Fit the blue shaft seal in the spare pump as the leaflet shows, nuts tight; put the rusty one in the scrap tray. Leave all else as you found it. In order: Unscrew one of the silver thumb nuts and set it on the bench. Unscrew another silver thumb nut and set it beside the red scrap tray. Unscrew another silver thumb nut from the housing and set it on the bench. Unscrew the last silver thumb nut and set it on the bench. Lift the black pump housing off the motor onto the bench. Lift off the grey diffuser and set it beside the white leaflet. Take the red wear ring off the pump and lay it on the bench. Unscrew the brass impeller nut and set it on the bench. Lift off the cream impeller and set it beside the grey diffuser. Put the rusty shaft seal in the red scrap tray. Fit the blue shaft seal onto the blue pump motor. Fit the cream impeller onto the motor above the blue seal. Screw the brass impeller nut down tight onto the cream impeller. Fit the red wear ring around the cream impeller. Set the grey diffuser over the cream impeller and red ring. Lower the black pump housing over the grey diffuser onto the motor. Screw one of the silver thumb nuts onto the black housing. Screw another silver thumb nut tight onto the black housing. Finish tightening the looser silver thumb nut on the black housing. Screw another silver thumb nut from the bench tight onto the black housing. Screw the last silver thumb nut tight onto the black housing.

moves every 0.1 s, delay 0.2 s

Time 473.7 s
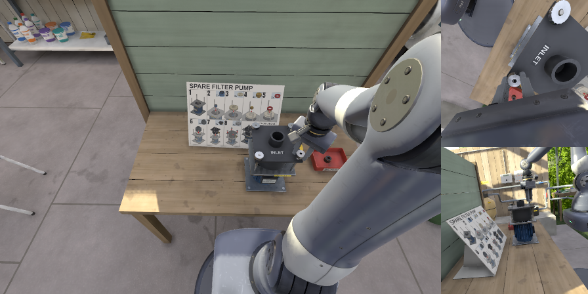C554 R560639343500600501429500571025e540528278

R500500500500545500500
R500500500500545500500
R500500500500545500500
R500501500500545500500
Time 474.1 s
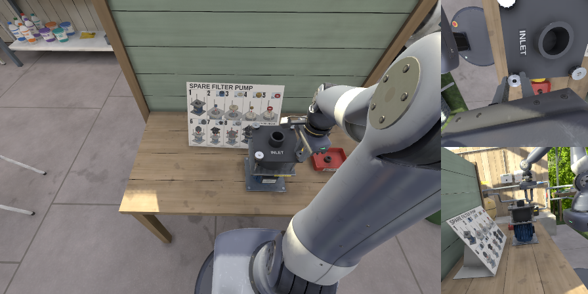C554 R560640343500600500488500599025e540529279

R500501500500546500500
R500501500500545500500
R500501500500545500500
R501501500500545500500
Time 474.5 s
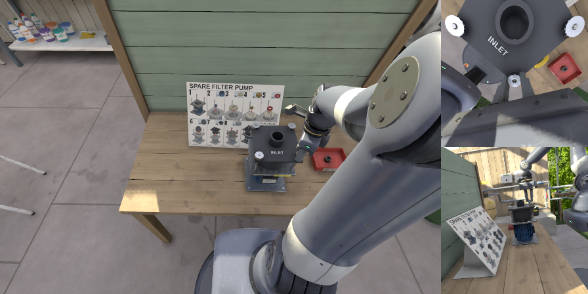C554 R560640343500600500555500584025e541529279

R501501500500546500500
R500501500500545500500
R500501500500545500500
R501501500500545500500
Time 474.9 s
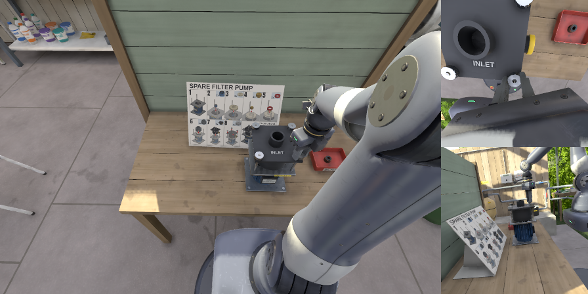C554 R560641343500600500595500530025e541529280

R501501500500545500500
R501501500500545500500
R501501500500545500500
R501501500500545500500
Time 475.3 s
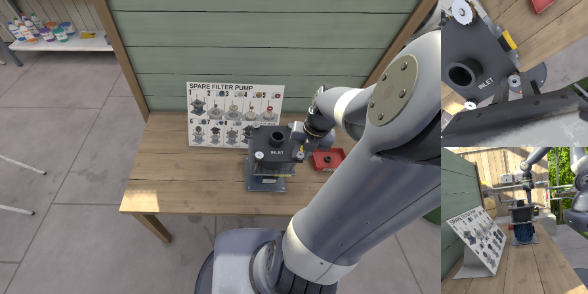C554 R560641343500600500592500462025e541529280

R501501500500545500500
R501501500499545500500
R501501500499545500500
R501501500500545500500
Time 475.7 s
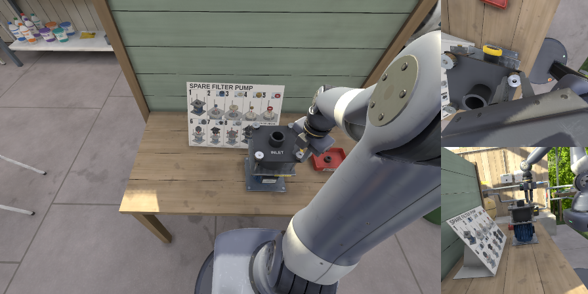C554 R560641343500600501547500412025e541529280

R501501499500546500500
R501502499499546500500
R501501499499546500500
R501501499499545500500
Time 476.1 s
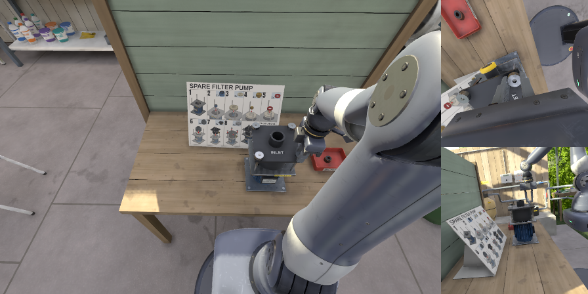C554 R560641343500600501480501402025e541529280

R500501499499545500500
R500502499499546500500
R500502499499545500500
R500501499499541500500
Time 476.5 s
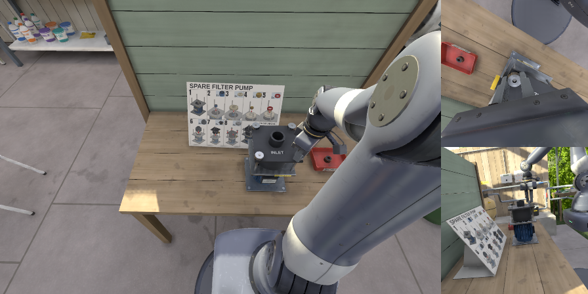C554 R560641343500600501422501437025e541529280

R500501499499533500500
R500501499499521500500
R500501499499509500500
hold
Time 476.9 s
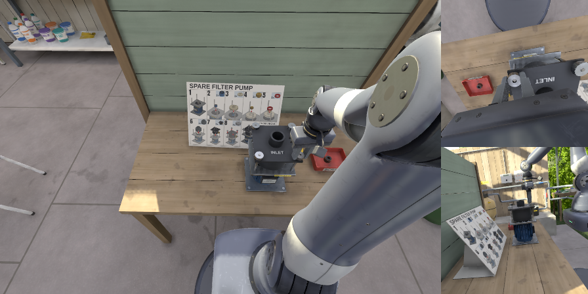C554 R560641343500600501400501493025e541529280

hold
R500502499499490501511
R500502499499478501500
R500501499500461500500
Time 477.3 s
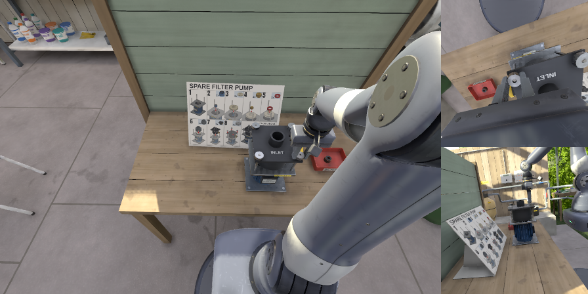C554 R560641343501600501400501501025e541529280

R501499500500448500500
R501499500500443500500
R500500500500441500500
R500500499500442500500
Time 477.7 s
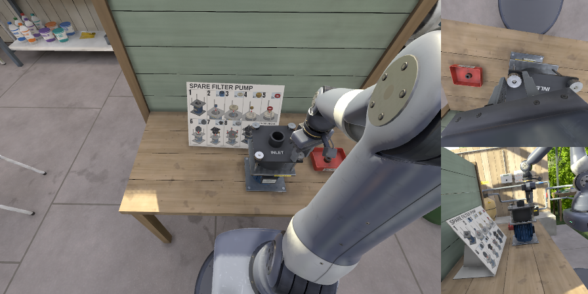C554 R560641343500600500414500449036e541529280

R500500499500442501500
R500500500500441501500
R501500500501442501500
R501499500501441500500
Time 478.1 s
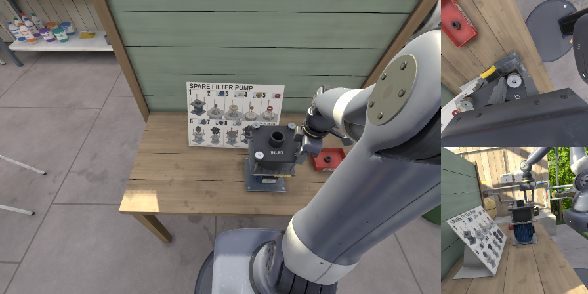C554 R560642343500600500487500401036e541529280

R500499500500441500500
R500500500500441500500
R500500500500442501500
R500500499500442501500
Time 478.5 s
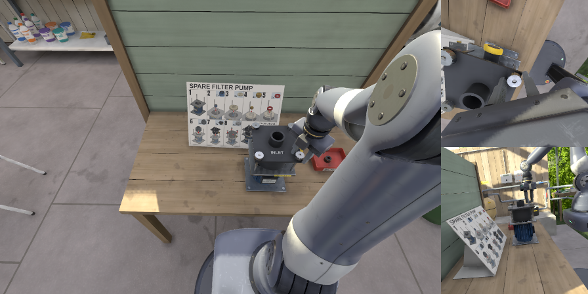C554 R560641343500600500569500427036e541529281

R500500499500441500500
R501500500501442500500
R500499500501442501500
R500499499500442501500
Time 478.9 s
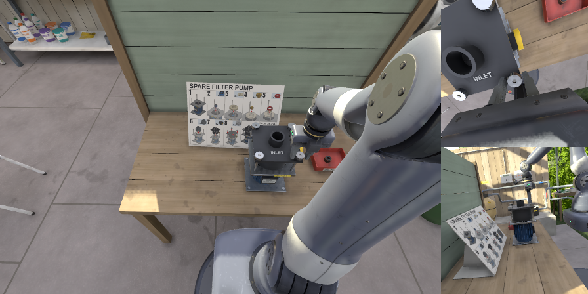C554 R560642343500600499600500508036e541529281

R501500500500441500500
R501500500501441500500
R500500500501442501500
R500500499500441501500
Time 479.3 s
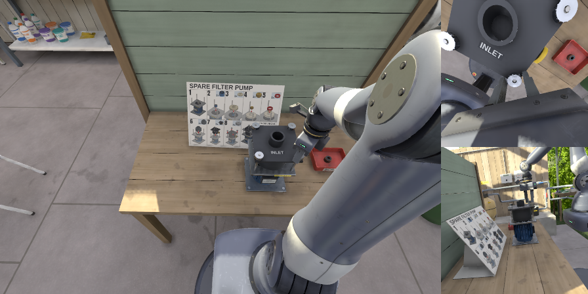C554 R560642343500600499556501583036e541529281

R500500500500442500500
R500499500501442501500
R500499500501444501500
R501500499501456500500
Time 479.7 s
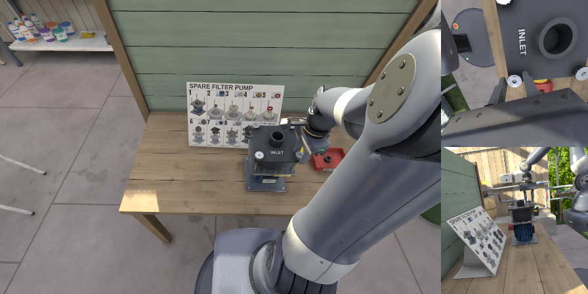C554 R560642343500600499471501596036e541529281

R500500499500473500464
R500500500500495500500
R500500500500516500500
R500500499500537500500
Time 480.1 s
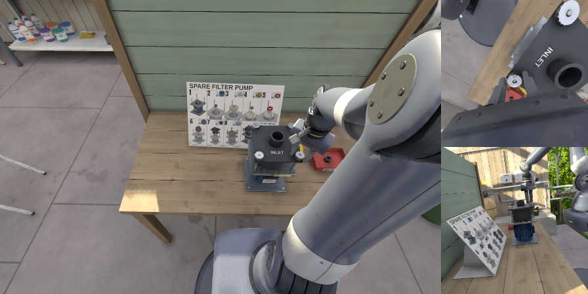C554 R560642343500600499419500559036e541529281

R500500500499552500500
R500500500499559500500
R500500500499559499500
R500500500499559499500
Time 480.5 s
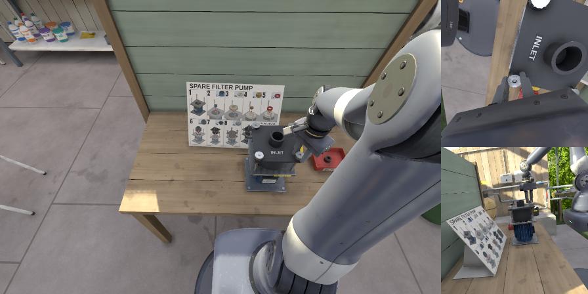C554 R560642343499600499457500590025e541529281

R500500500499559499500
R500500500499559499500
R500500500498559499500
R500500500498559500500
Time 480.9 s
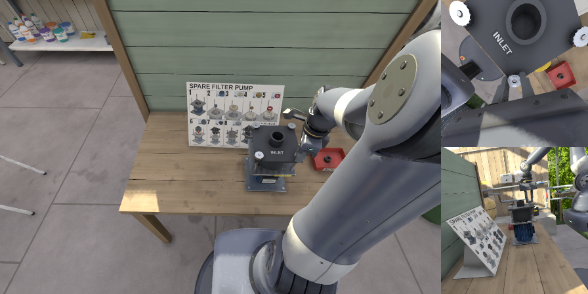C554 R560642343499600500543500590025e541529281

R500500500499558500500
R500500500499559500500
R500500500499559500500
R500500500499558499500
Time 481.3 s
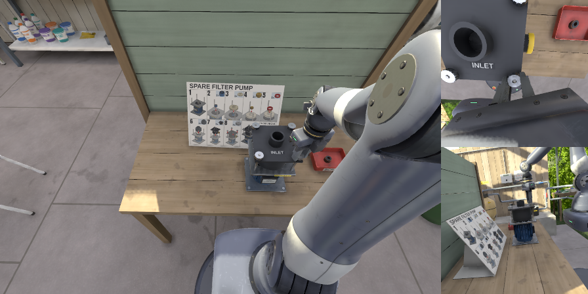C554 R560642343500600500597500524025e541529281

R500500500499559499500
R500500500499558499500
R501500500499558499500
R501500500498558500500
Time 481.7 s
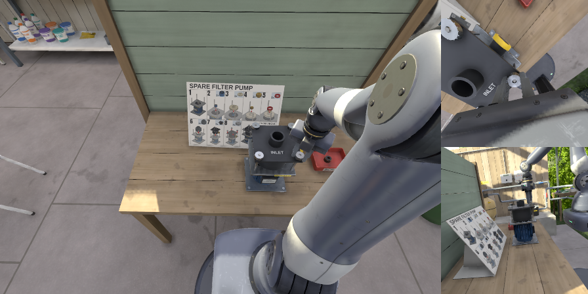C554 R560642343499600500579500438025e541529281

R501500500498559500500
R501500500498559499500
R501500500498558499500
R501500500498558499500
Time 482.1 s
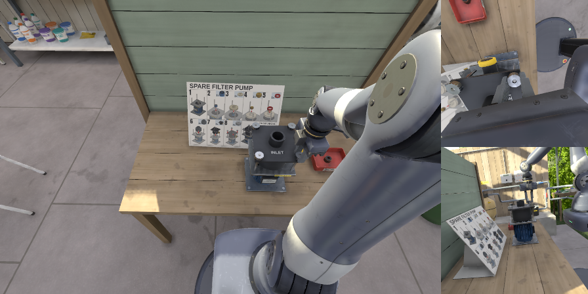C554 R560642343499600500501500400025e541529281

R501500500498559499500
R501500500499558499500
R500500500499555500500
R500500500499544500500
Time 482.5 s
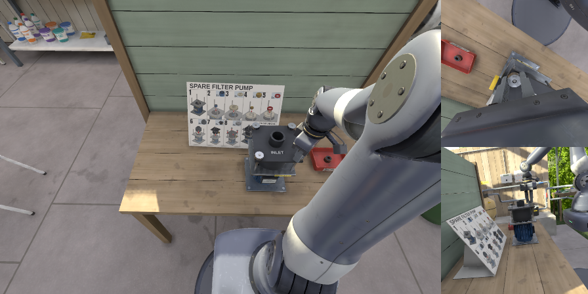C554 R560642343500600500423500437025e541529281

R500500500499530500500
R500500500499515500500
hold
hold
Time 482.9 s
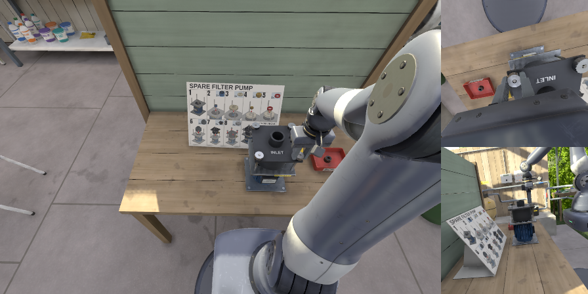C554 R560642343499600500400499498025e541529281

R500500500499490500511
R500500500500478500500
R501500499500462500500
R501499499500449501500
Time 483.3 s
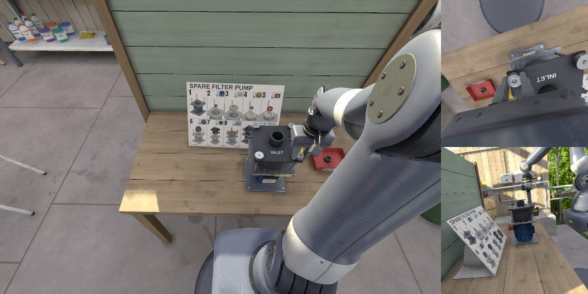C554 R560642343500600500400500495030e541529281

R500499499500442501500
R500500500501441501500
R500500500501442501500
R500499499501441500500
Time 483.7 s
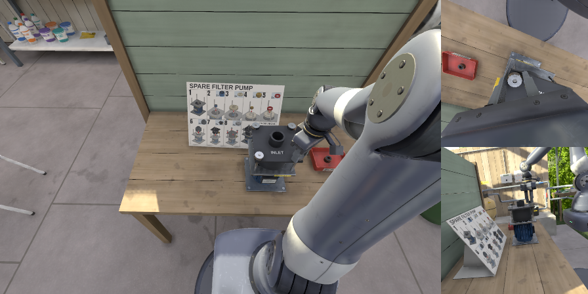C554 R560642343500600499427499431036e541529281

R500499499501441500500
R500500500500441501500
R501500500500441501500
R501500500500442501500
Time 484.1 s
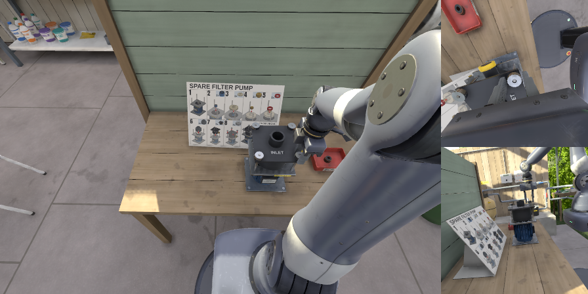C554 R560642343500600500508500400036e541529281

R500499499501441501500
R500499500501441501500
R500500499501441500500
R500500500501442500500
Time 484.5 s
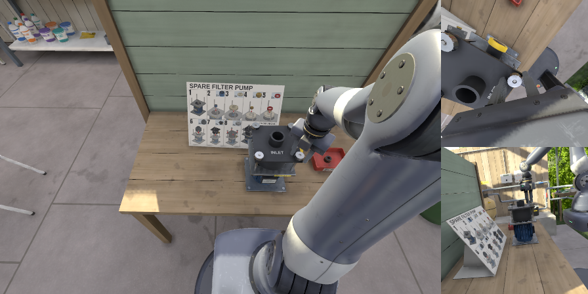C554 R560642343499600499583500444036e541529281

R500499500500441501500
R501499500500441501500
R501500499501441500500
R500500499501442500500
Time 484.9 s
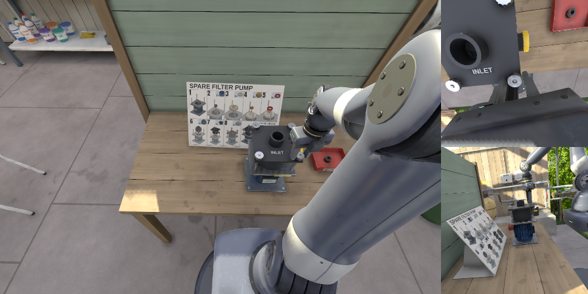C554 R560641343499600499596501529036e541529281

R500500500500441501500
R500500500500442501500
R500500500501442501500
R500499499501441501500
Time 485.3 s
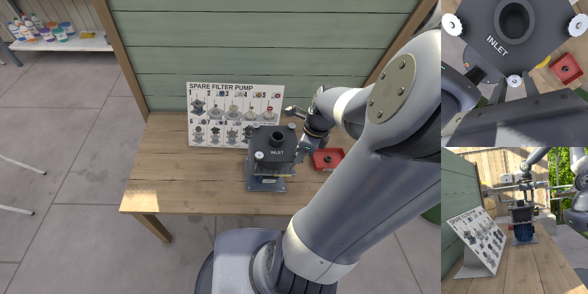C554 R560642343500600499537501593036e541529281

R501499499501442500500
R501500500501444500500
R500500500500456501500
R500499500500473501464
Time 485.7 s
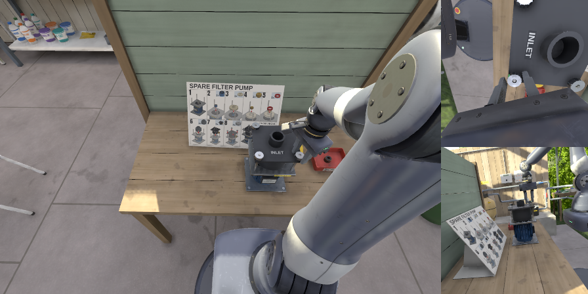C554 R560641343500600499451500587036e541529281

R500499499500496500500
R500500499500517499500
R500500500500537499500
R500500500500552500500
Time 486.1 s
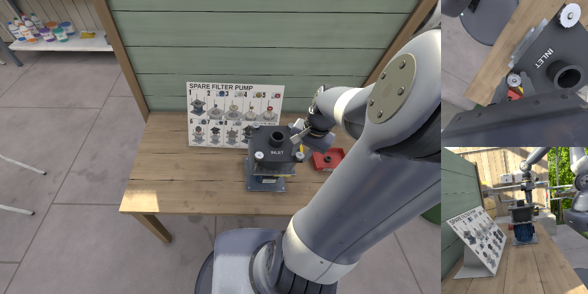C554 R560641343500600499420500560027e541529281

R500500500500557499500
R500500500499558499500
R500500500499558500500
R500500500499558499500
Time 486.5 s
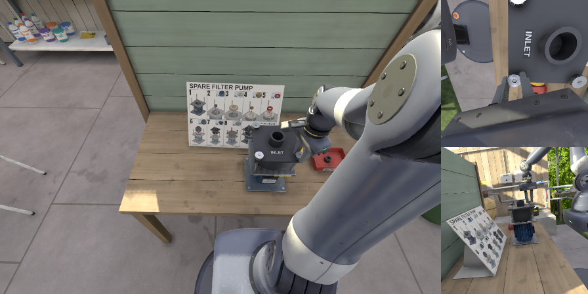C554 R560641343500600500478500598025e541529281

R500500500499559499500
R500500500499559500500
R500500500499558500500
R500500500499558500500
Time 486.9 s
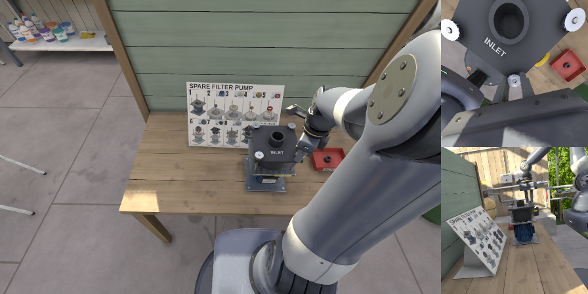C554 R560641343500600500563500578025e541529281

R500500500499559500500
R500500500498559500500
R500500500498559500500
R500500500499558499500
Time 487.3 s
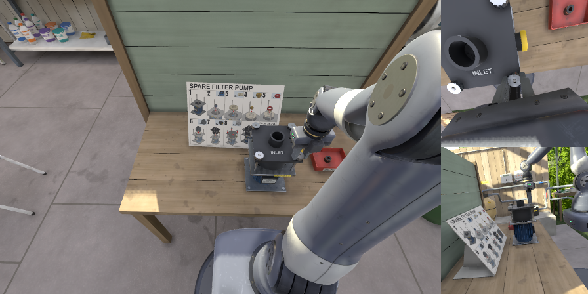C554 R560641343500600500600500501025e541529280

R500500500499560499500
R501500500499559499500
R501500500499559499500
R501500500499559499500
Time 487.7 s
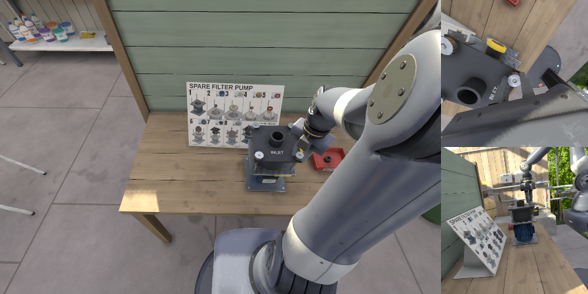C554 R560642343500600500564500423025e541529281

R501500500499559499500
R500500500498559499500
R500500500498559499500
R500500500499558499500
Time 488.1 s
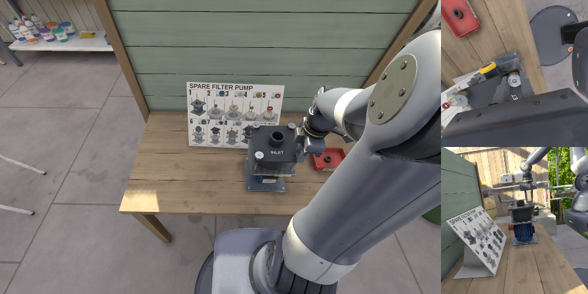C554 R560642343499600500479500402025e541529281

R500500500499558500500
R500500500499556500500
R500500500499544500500
R500500500499529500500
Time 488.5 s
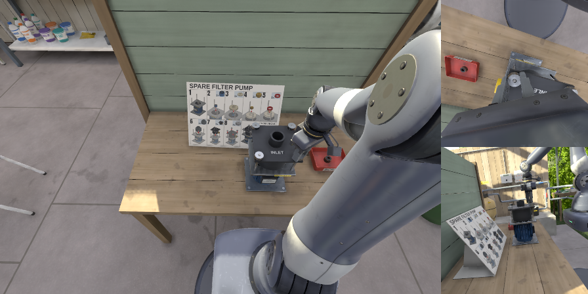C554 R560642343500600500411500455025e541529281

R500500500499515500500
hold
hold
R500500500499490500511
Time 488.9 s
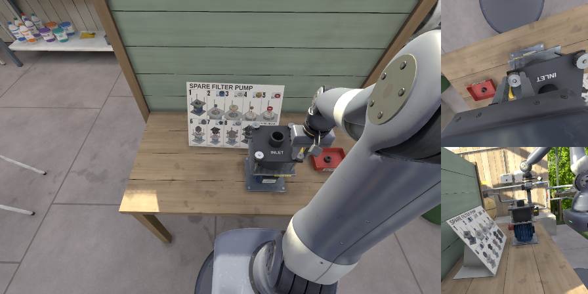C554 R560642343500600500400500501025e541529281

R500500500499477500500
R500500500500461501500
R501500499500449501500
R501500499500443501500
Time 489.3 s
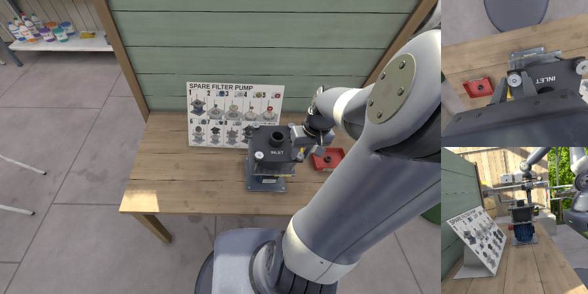C554 R560642343500600499401500485036e541529281

R500500500501442501500
R500500500501441501500
R500499499501440500500
R500499499500441500500
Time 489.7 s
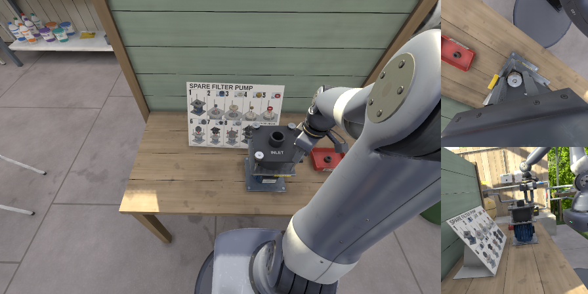C554 R560642343499600499443499418036e541529281

R500500499500442501500
R501500500500441501500
R501500500501441501500
R500500500501442501500
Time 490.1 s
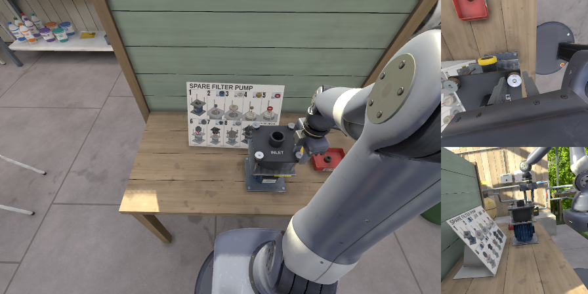C554 R560642343500600499530499404036e541529281

R500500499500442501500
R500499499500442500500
R500499500501442500500
R500500500501441501500
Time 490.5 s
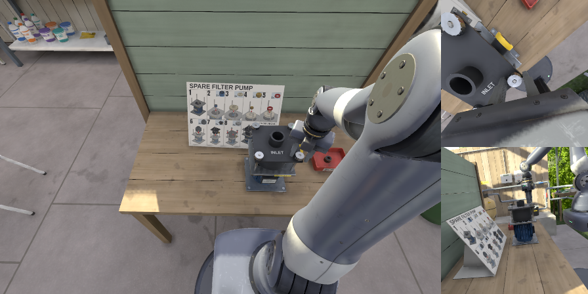C554 R560642343500600499593500464036e541529281

R501500500500442501500
R501500500500442501500
R500500499500441501500
R500500499501441500500
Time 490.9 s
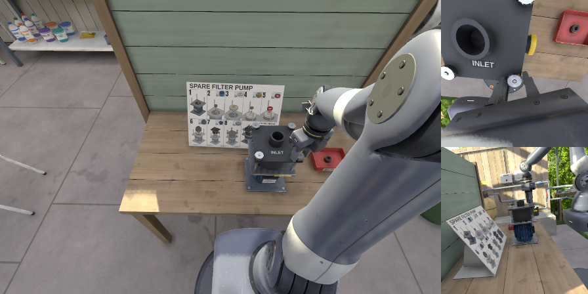C554 R560642343500600499587501550036e541529281

R500500500501441500500
R500499500501442501500
R500499500500441501500
R501500499500441501500
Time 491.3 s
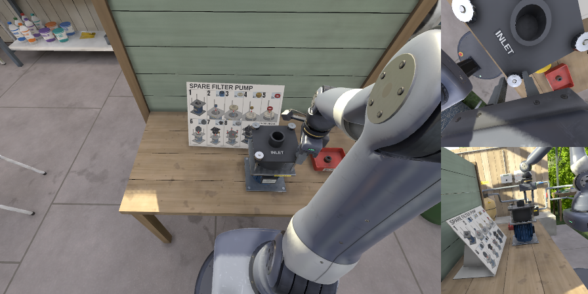C554 R560642343500600499516501599036e541529281

R500500499501443501500
R500500500501457500500
R500499500500472500464
R500500500500495500500
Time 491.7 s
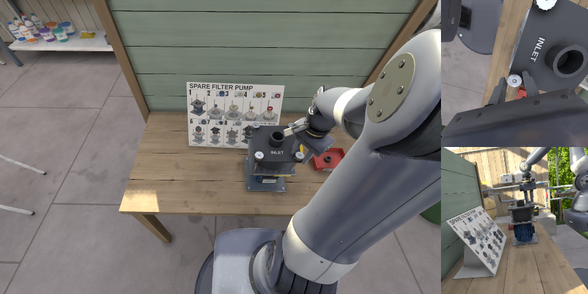C554 R560642343499600499434500575036e541529281

R501500500500517500500
R500500500500538500500
R500500500500552499500
R500500499500558499500
